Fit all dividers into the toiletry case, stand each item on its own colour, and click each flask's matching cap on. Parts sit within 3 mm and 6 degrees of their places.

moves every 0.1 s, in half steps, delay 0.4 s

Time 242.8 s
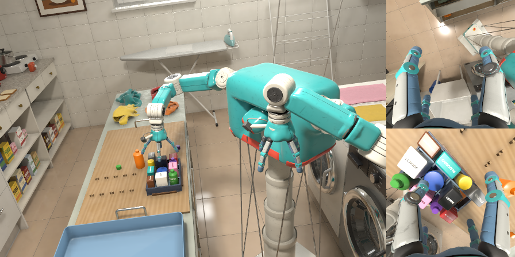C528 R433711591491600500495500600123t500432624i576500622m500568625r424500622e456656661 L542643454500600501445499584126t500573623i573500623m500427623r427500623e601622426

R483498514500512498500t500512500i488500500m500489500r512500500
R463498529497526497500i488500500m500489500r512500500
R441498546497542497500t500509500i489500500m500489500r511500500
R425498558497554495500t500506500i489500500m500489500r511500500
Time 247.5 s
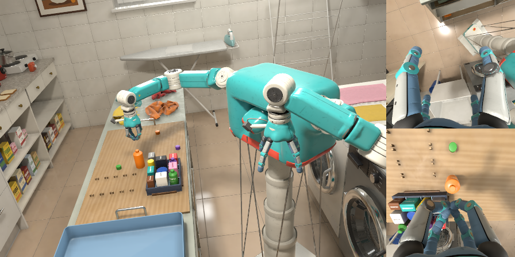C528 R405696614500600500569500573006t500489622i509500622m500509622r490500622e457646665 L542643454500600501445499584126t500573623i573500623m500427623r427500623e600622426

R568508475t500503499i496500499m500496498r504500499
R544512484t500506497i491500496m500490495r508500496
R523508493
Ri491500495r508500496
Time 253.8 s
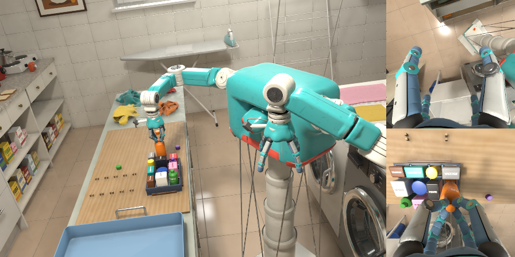C528 R432704603501600501567499574012t500487623i513500623m500513623r487500623e461649669 L542644454500600501445499584126t500573623i573500623m500427623r427500623e601622426

hold
hold
hold
R500502502500500502500
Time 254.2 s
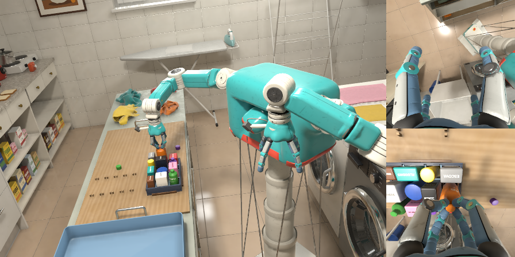C528 R432710603500600501567499574012t500487623i513500623m500513623r487500623e461652669 L542643454500600501445499584126t500573623i573500623m500427623r427500623e601622426

R500508502501500504500
R502514502i487499493m500486492r513499493
R502518500
R500524500
R500526500
R502522502
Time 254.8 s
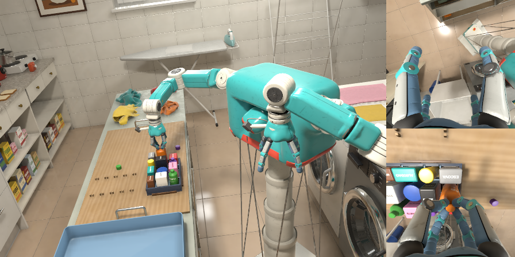C528 R432711604499600502567499575012t500487623i513500623m500513623r487500623e461653669 L542643454500600501445499584126t500573623i573500623m500427623r427500623e601622426

R502516502
R502508500
Rt500511494i487499493r513499493
Ri487499493r513499493
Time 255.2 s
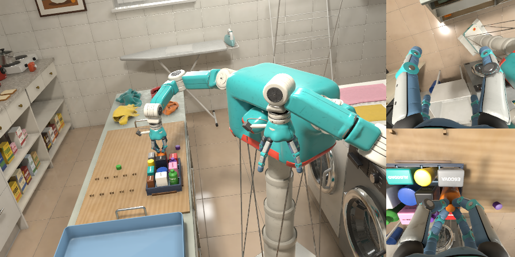C528 R432717604499600502567499575012t500487623i513500623m500513623r487500623e462656669 L542643454500600501445499584126t500573623i573500623m500427623r427500623e601622426

Ri487499493r513499493
Ri487499493r513499493
Ri487499493r513499493
Rt500508496i490499495m500489495r510499495
R502498500t500503499i496500499m500496499r503500499
Rt500499500i501500500m500501500r499500500
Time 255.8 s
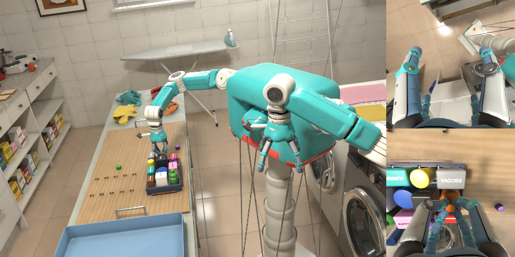C528 R432719603499600502567500574014t500487623i513500623m500513623r486500623e462656668 L542643454500600501445499584126t500573623i573500623m500427623r427500623e601622426

Rt500498500i502500500m500502500r498500500
Rt500497500i503500500m500503500r497500500
Rt500496500i504500500m500504500r496500500
Rt500495500i505500500m500505500r495500500
R502498502
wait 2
Rm500501500
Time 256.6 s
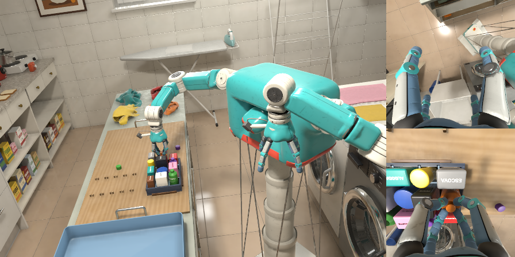C528 R432719603499600502567500575021t500483623i517500623m500517623r483500623e462656668 L542643454500600501445499584126t500573623i573500623m500427623r427500623e601622426

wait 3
R500494502
R504476507
R508458519t500496500i504500500m500504500r496500500
R517454549500502500500r495500500
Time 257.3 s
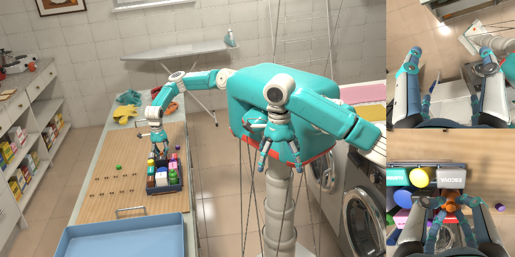C528 R432719603499600502567500575028t500480623i520500623m500521623r480500623e462656668 L542643454500600501445499584126t500573623i573500623m500427623r427500623e601622426

R526462578i504500500
R531476592498502498500
R533488593t500499500
R533496593500502498500
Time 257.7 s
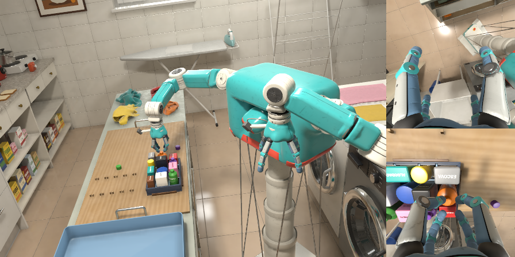C528 R434712609499600502567500574033t500477623i523500623m500523623r477500623e464649673 L542644454500600501445499584126t500573623i573500623m500427623r427500623e601622426

R531506592500502498500
R527520586
R525534576498502500500
R519548559
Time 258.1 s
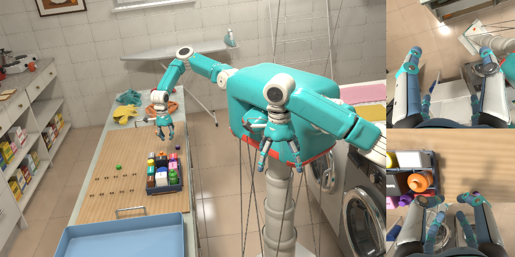C528 R441709629500600501568499573036t500475623i525500623m500524623r475500623e477622681 L542643455500600501445499584126t500573623i573500623m500427623r427500623e601622426

R513556542
R510562526
R505562515
R504552507
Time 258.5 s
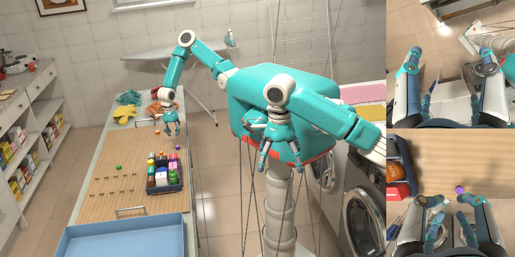C528 R447717645501600500569500573036t500475623i525500623m500524623r475500623e481609678 L542643454500600501445499584126t500573623i573500623m500427623r427500623e601622426

R503538503
R500520500
hold
R500498500
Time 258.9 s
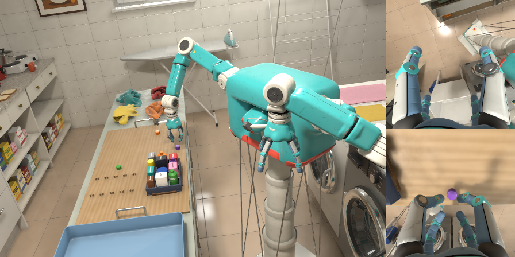C528 R448730649501600500569500573036t500475623i525500623m500524623r475500623e479621682 L542643454500600501445499584126t500573623i573500623m500427623r427500623e601622426

hold
hold
hold
R500500500
R500514502
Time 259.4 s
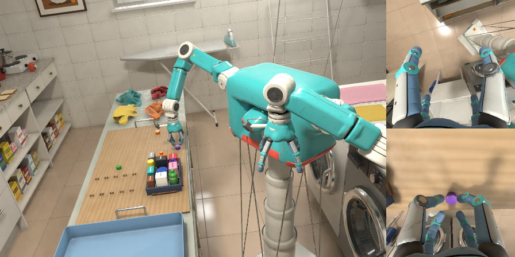C528 R448733649500600500569500573036t500475623i525500623m500524623r475500623e479624683 L542643454500600501445499584126t500573623i573500623m500427623r427500623e601622426

R501528504t500505500i496500500m500496500r504500500
R501532504t500506500i495500500m500495500
R500528502t500506500i495500500m500495500r505500500
R500514500t500506500i495500500m500495500r505500500
Rt500506500i495500500m500495500r505500500
Rt500500499i494500500m500499500r505500500
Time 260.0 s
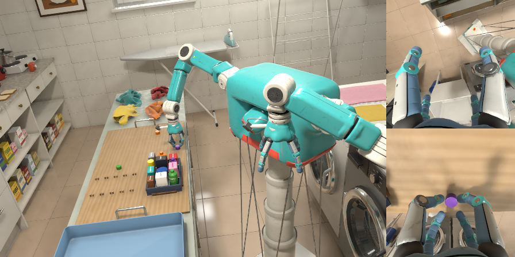C528 R448738649501600500569500573032t500478623i523500623m500523623r477500623e479630685 L542643454500600501445499584126t500573623i573500623m500427623r427500623e601622426

Rt500507497i492500496m500491496r507500497
Rt500519489i476500485m500474485r523500486
Rt500528482i464500472m500463472r535500473
Rt500529479i462500468m500460467r538500469
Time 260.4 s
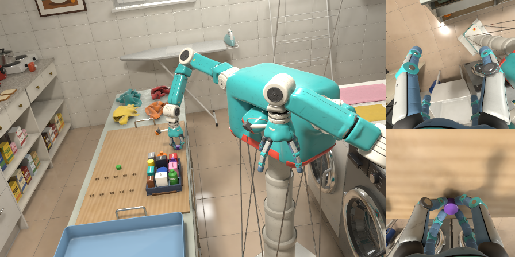C528 R448740649500600500569500573024t500483624i519500624m500520624r481500623e479632685 L542643454500600501445499584126t500573623i573500623m500427623r427500623e601622426

hold
Ri463500469m500459466r536500470e508514507
Rm500460467e515520513
Rt500526481e518522515
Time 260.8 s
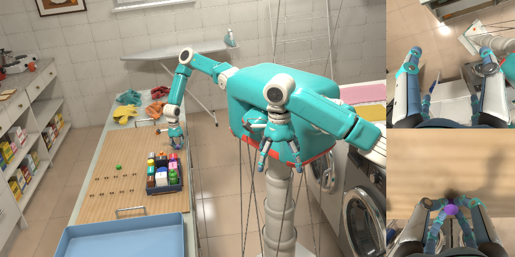C528 R448741649500600500569500573020t500486622i516500622m500519623r483500622e479632685 L542643454500600501445499584126t500573623i573500623m500427623r427500623e601622426

Re520524516
Re522534516
Re529538520
Re531544520
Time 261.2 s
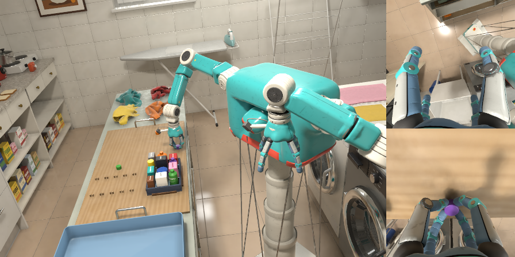C528 R448741649500600500569500573020t500486622i516500622m500519623r484500622e481636687 L542644454500600501445499584126t500573623i573500623m500427623r427500623e601622426

Re535550519
Re532552513
hold
hold
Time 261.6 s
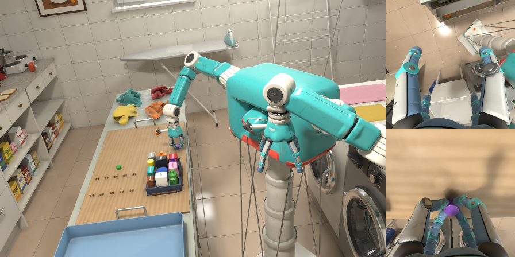C528 R448740649500600500569500573020t500486622i516500622m500519623r484500622e487643691 L542643454500600501445499584126t500573623i573500623m500427623r427500623e601622426

hold
R500472500i463501469r536501470
R502442498i463501469r536501470e499450504
R501418485i463502469r536502470e500440498
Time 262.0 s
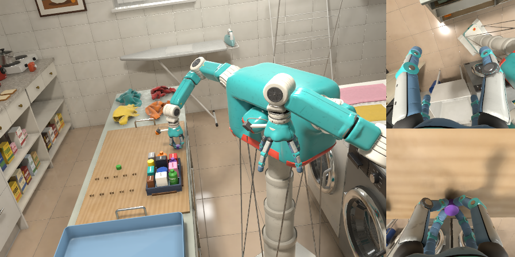C528 R448741649500600500569500573020t500486622i516500622m500519623r484500622e491650693 L542643455500600501446499584126t500573623i573500623m500427623r427500623e601622426

R499406469i463502469r536502470e497446497
R498412445i463502469r536502470e483456489
R498430429i463502469m500460466r536502470e464460477
R498456437t500526482i463502469r536502470
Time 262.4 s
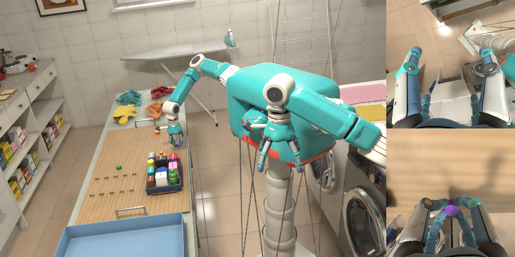C528 R448733649500600500569500573020t500486622i516500622m500519623r484500622e491641694 L542644454500600501445500584126t500573623i573500623m500427623r427500623e600623426

R498480455i463502469r536502470
R498488466i463502469r536502470
R499490467i463502469r536502470e473484479
R499490467i463502469r536502470e482526494
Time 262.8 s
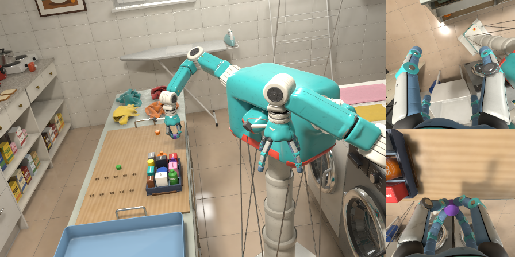C528 R447716636500600500569500573020t500486622i516500622m500519623r484500622e485632689 L542644454500600501445500584126t500573623i573500623m500427623r427500623e600623426

R500492461i463502469r536502470e486566503
R501494440500498500500i463503469r536503470e477614499
R500496416i463503469r536503470e459630474
R497498402500498500500i463503469r536503470e445616445
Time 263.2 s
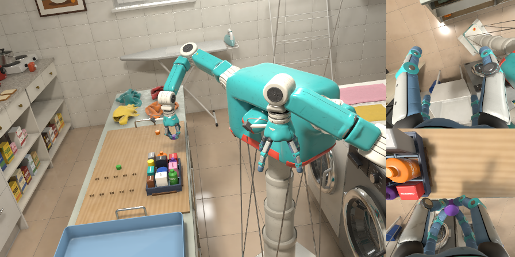C528 R447714628500600500569500573020t500486622i516500622m500519623r484500622e479629685 L542643454500600501445499584126t500573623i573500623m500427623r427500623e601622426

R496498398i463503469r536503470e439584428
R498498408500498502500i463503469r536503470
R498500427498498502500i463503469r536503470
R500504447i463503469r536503470
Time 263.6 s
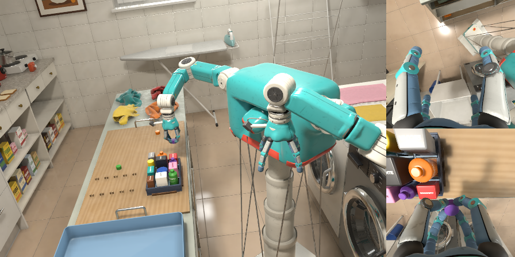C528 R447713614500600500568500573020t500486622i516500622m500519623r484500622e471654679 L542643455500600501445500584126t500573623i573500623m500427623r427500623e601622426

R500508461i463503469r536503470
R499506476t500525482i463503469r536503470
R500502492i463503469r536503470
Rt500525483i463503469r536503470
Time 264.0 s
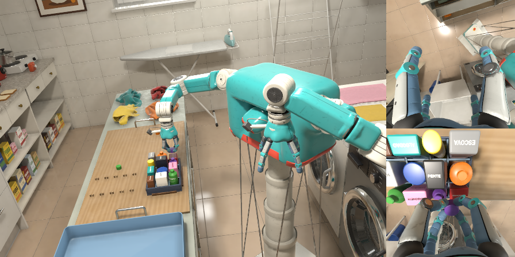C528 R446714596499600500567500574020t500486622i516500622m500519623r484500622e462665665 L542644454500600501445500584126t500573623i573500623m500427623r427500623e601622426

Ri463503469m500459465r536503470
Ri463503469r536503470
R502500500i463503469r536503470
R502506500502500502500i463503469r536503470
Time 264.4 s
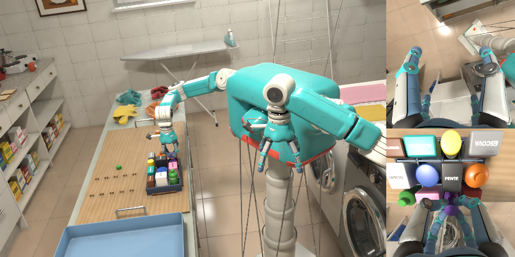C528 R446715591499600500568501574020t500486622i516500622m500519623r484500622e460667662 L542644454500600501445499584126t500573623i573500623m500427623r427500623e601622426

R502510502503500503500i463503469r536503470
R502510502i463503469r536503470
R502508502i463503469r536503470
R500508502i463504469r536504470
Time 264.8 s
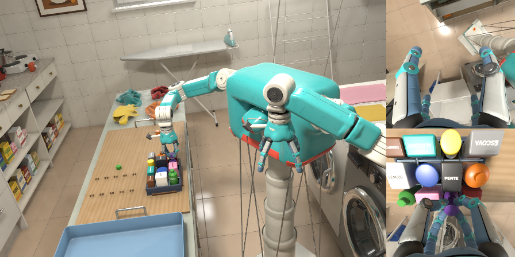C528 R446716591499600501568500574020t500486622i516500622m500519623r484500622e460667662 L542643454500600501445499584126t500573623i573500623m500427623r427500623e601622426

R500508500i463504469r536504470
R500506500i463504469r536504470
Ri463504469r536504470
Rt500524484i463504469r536504470
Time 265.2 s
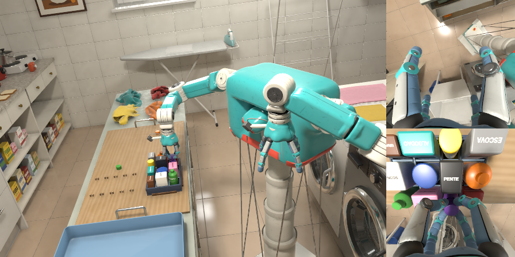C528 R446718591498600501568501574020t500486622i516500622m500519623r484500622e461668662 L542643454500600501445499584126t500573623i573500623m500427623r427500623e601622426

Ri463504469r536504470
Rt500521487i467503475m500463472r533503476
Rt500509495i484502492m500482491r516502492
Rt500499500i500500501m500500501r500500501
Rt500498500i502500500m500502500r499500500
Rt500498499i502500499m500502499r498500499
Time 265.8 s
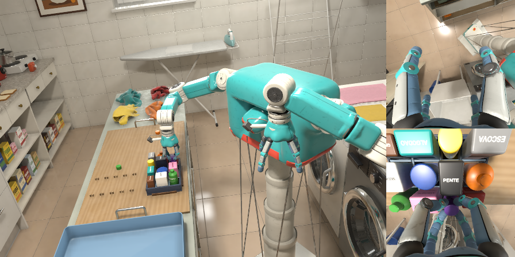C528 R446720591498600501568501574020t500486622i516500622m500519623r484500622e461669662 L542643454500600501445499584126t500573623i573500623m500427623r427500623e601622426

Rt500497499i503500499m500503499r497500499
Rt500494500i505500499m500504499r495500499
Ri505500500r494500500
Rt500496501m500501500r497500501
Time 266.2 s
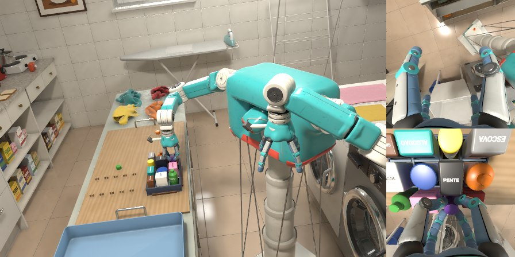C528 R446720591498600501568501574025t500483623i519500623m500521624r481500623e461669662 L542643454500600501445499584126t500573623i573500623m500427623r427500623e601622426

Ri502500501
hold
hold
R502496500
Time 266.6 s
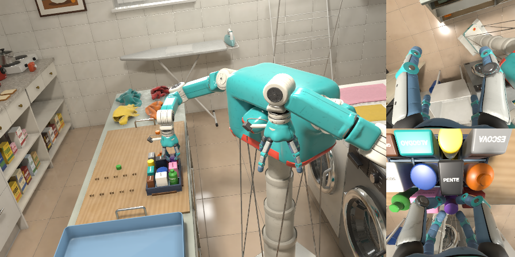C528 R446720591498600501568501574034t500477622i523500622m500525623r476500622e461669662 L542643454500600501445499584126t500573623i573500623m500427623r427500623e601622426

R502490500
R500480502t500502500i498500500m500498500r502500500
R500476502t500505500i495500500m500496500r505500500
R502478502t500504500m500496500
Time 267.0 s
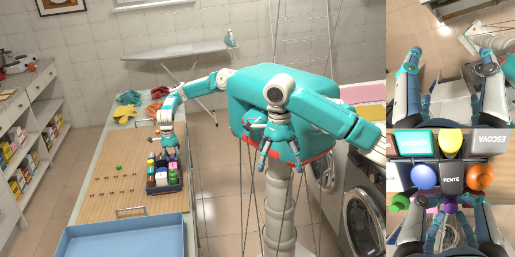C528 R446719591498600501568501574035t500476623i524500623m500525623r476500623e461669662 L542643454500600501445499584126t500573623i573500623m500427623r427500623e601622426

Rt500502499i497500499m500497499r503500499
R500494500t500508497i488500495m500488495r512500495
Rt500501499i497500499m500498499r503500499
Rt500508497i488500495m500488495r512500495
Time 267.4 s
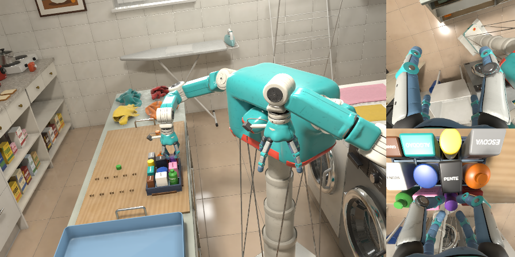C528 R446716591498600501568501574029t500479623i522500623m500522623r478500623e460667662 L542643454500600501445499584126t500573623i573500623m500427623r427500623e601622426

Rt500501502i500500503m500500503r500500503
Rt500500502m500496503
Rt500500502i501500503m500502503r499500503
Rt500503501i497500501m500497501r503500501
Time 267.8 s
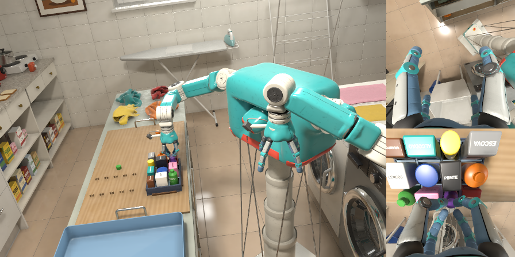C528 R446715591498600501568501574018t500484621i515500621m500515621r486500621e460667662 L542643454500600501445499584126t500573623i573500623m500427623r427500623e601622426

Rt500504500
Rt500510495i484500491m500483491r516500491
Rt500502500i499500500m500499500r501500500
R500502502r498500501
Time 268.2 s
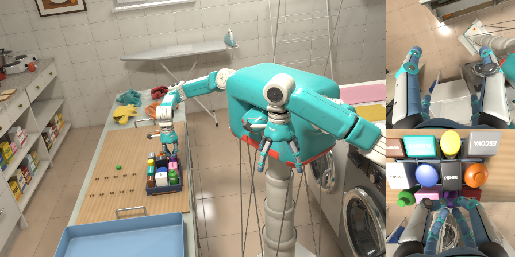C528 R446715591498600501568501574013t500487623i513500623m500513623r487500623e460667662 L542643454500600501445499584126t500573623i573500623m500427623r427500623e601622426

R500508502i503500502
R502512502
R502514500
R502514500
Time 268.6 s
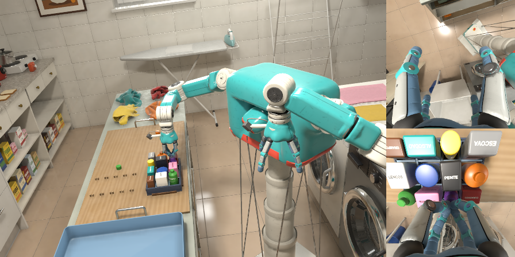C528 R446715591498600501568501574006t500490623i509500623m500509623r491500623e460667662 L542643454500600501445499584126t500573623i573500623m500427623r427500623e601622426

R502520502
R500526502r499500501
R502528502
R503530503
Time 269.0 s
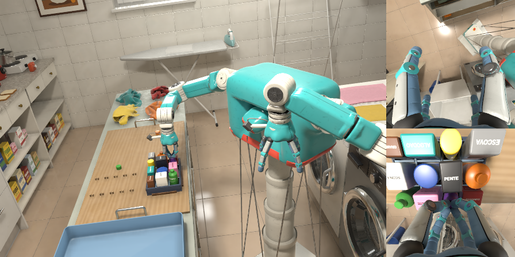C528 R446717591497600501568501574007t500490623i510500623m500510623r490500623e460668662 L543643454500600501445499584126t500573623i573500623m500427623r427500623e601622426

hold
R501522504m500501502r498500502
R500512502
R500502502
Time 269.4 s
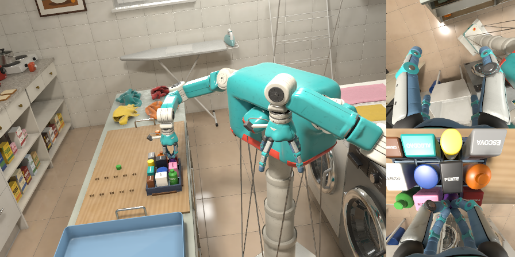C528 R446717591497600501567502574006t500490623i510500622m500510622r491500622e461668662 L543643454500600501445499584126t500573623i573500623m500427623r427500623e601622426

R500494502i500500501r497500502
R502492502
Rr498500501
Rr501500500
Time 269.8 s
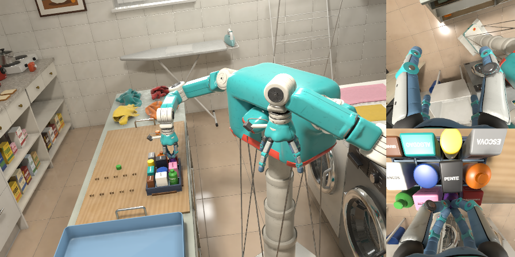C528 R446717591498600501567501574006t500490623i510500623m500510623r491500623e460668662 L542644454500600501445499584126t500573623i573500623m500427623r427500623e601622426

Rm500500499r501500499
R500496502
R497482513
R494466526t500498500i502500500m500502500r498500500
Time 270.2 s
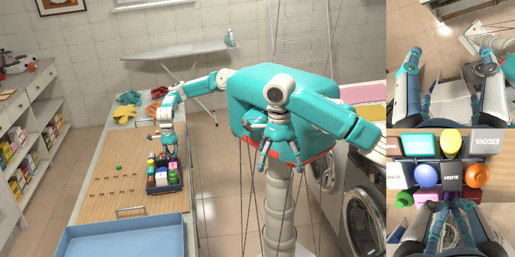C528 R446716591498600501568501574007t500490623i510500624m500511624r489500624e460667662 L542643454500600501445499584126t500573623i573500623m500427623r427500623e601622426

R486466554t500489500i510500499m500510500r490500500
R477474581t500485500i515500499m500514500r486500500
R472482596r488500500
R471488601500500498500m500508500
R471492601
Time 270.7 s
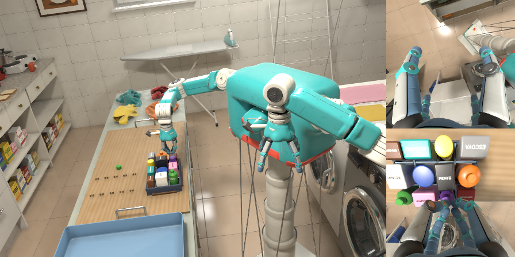C528 R444711598498600501568501574013t500487623i513500623m500513623r487500623e462661667 L542644454500600501445499584126t500573623i573500623m500427623r427500623e601622426

R471496599498502500500
R474498594
R476498587500500500500
R478498585e508366461
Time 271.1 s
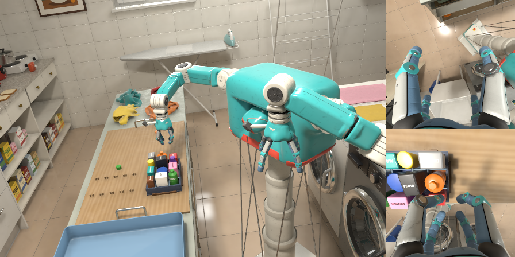C528 R438709619499600501567500574036t500475623i525500623m500525623r476500623e473644681 L542643454500600501445499584126t500573623i573500623m500427623r427500623e601622426

R475498590e498372443
R469494599e501424461
R470498603e506472488
R472500603
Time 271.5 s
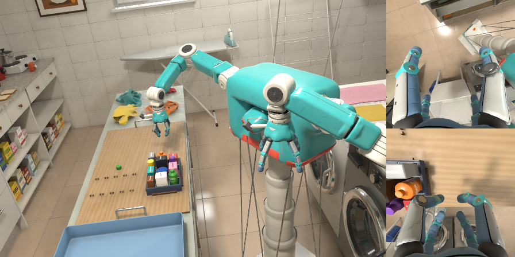C528 R433709638500600500567500574037t500475623i525500623m500525623r475500623e478619681 L542643455500600501445500584126t500573623i573500623m500427623r427500623e601622426

R473498600500500498500
R473500598
R473508598
R474518596
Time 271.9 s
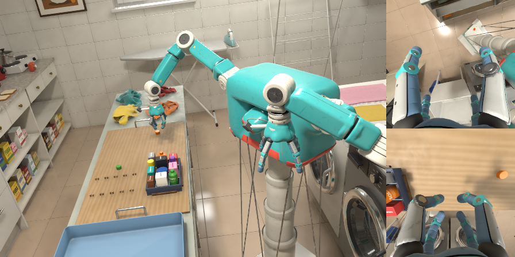C528 R426709660499600500568501573037t500475623i525500623m500525623r475500623e479609676 L542643455500600501446499584126t500573623i573500623m500427623r427500623e601622426

R477528589
R480536576
R485544561
R488552546
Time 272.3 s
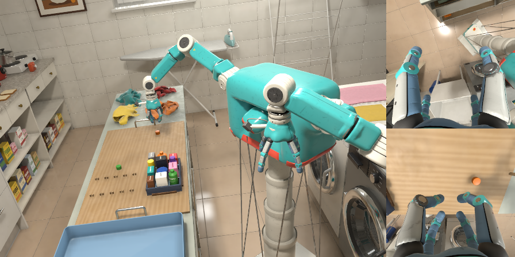C528 R419711681500600499568500573037t500475623i525500623m500525623r475500623e479617681 L542643454500600501445499584126t500573623i573500623m500427623r427500623e601622426

R492562530502502500500
R496562517
R497550507500500500500
R500534502
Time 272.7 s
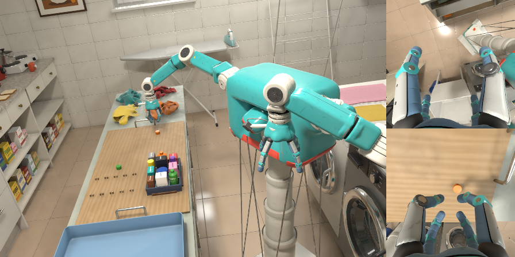C528 R416721695501600499568500573037t500475623i525500623m500525623r475500623e478633685 L542643454500600501445499584126t500573623i573500623m500427623r427500623e601622426

R502516500
hold
hold
hold
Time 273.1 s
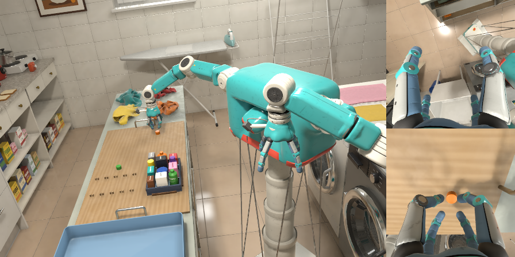C528 R415732698501600499568500573037t500475623i525500623m500525623r475500623e477645685 L542643454500600501445499584126t500573623i573500623m500427623r427500623e601622426

hold
R500500502
R503514503
R505530503502500500500t500504500i497500500m500496500r505500500
R503536503t500505500i496500500
R500530502t500505500m500495500r506500500
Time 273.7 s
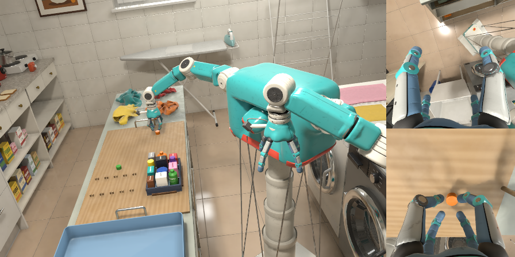C528 R415733698501600499568500573037t500475623i525500623m500525623r475500623e477646685 L542643454500600501445499584126t500573623i573500623m500427623r427500623e601622426

R500516500t500505500i496500500m500495500r506500500
Rt500505500i496500500m500495500r506500500
R502498500t500505500i496500500m500495500r506500499
Rt500500499i498500500m500499500r501500499
